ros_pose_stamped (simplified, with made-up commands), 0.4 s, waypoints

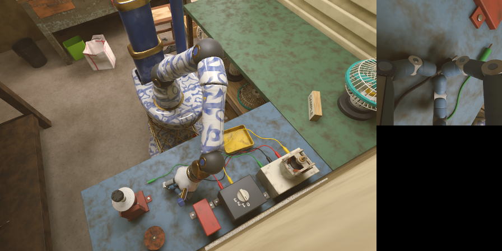R 510 -169 6, -15 -53 -83, -95 -15 27, 10, tips 0 -13 132, 11 6 131, -10 7 132. Base. Camera 713 -155 775, -47 18 -86, 45 89 -7
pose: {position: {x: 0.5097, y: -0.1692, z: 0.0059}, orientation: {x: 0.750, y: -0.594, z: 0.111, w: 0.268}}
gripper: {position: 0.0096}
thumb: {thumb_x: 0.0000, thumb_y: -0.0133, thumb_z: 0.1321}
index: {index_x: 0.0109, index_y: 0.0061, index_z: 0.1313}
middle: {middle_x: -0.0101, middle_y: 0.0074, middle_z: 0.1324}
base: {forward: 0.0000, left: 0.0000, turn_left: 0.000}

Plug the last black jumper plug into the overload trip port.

pose: {position: {x: 0.5079, y: -0.1758, z: 0.0229}, orientation: {x: 0.750, y: -0.593, z: 0.110, w: 0.270}}
gripper: {position: 0.0003}
thumb: {thumb_x: 0.0000, thumb_y: -0.0089, thumb_z: 0.1298}
index: {index_x: 0.0070, index_y: 0.0045, index_z: 0.1300}
middle: {middle_x: -0.0052, middle_y: 0.0030, middle_z: 0.1292}
base: {forward: 0.0001, left: 0.0000, turn_left: 0.000}
